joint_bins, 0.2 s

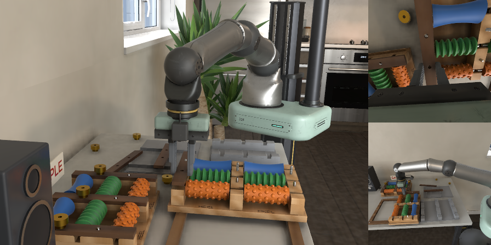R joints -18 70 -15 33 15 79 -20, 746 171 83, -1 0 -100, -49 87 1, 25. Torso joints 478. Base. Camera 1411 676 409, -77 -58 -26, -61 80 2

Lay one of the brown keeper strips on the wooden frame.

128 129 128 129 128 126 128 0 128 128 128 128
